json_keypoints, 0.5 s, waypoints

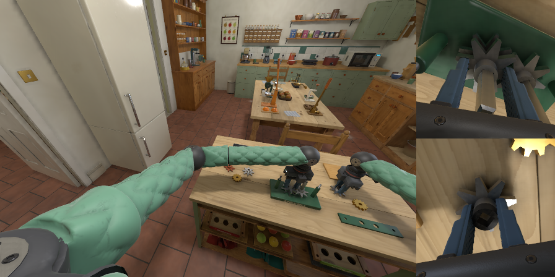R 806 -510 824, 0 0 -100, -100 -2 0, 26. L 711 -247 869, 0 0 -100, 20 -98 0, 40. Base. Camera 149 20 1499, 77 25 -58, 31 -95 -1
{"right": {"points": [806.4, -510.1, 943.7, 828.9, -509.7, 823.7, 783.4, -510.4, 823.8]}, "left": {"points": [711.0, -246.8, 988.7, 716.8, -276.4, 868.8, 704.7, -217.8, 868.7]}, "base": [0.0, 0.0, 0.000]}

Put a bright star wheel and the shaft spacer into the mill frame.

{"right": {"points": [804.9, -507.4, 969.3, 815.2, -507.6, 849.4, 794.8, -508.1, 849.3]}, "left": {"points": [711.4, -246.5, 1015.6, 717.5, -276.8, 895.8, 705.1, -218.2, 895.4]}, "base": [-0.1, 0.7, 0.000]}
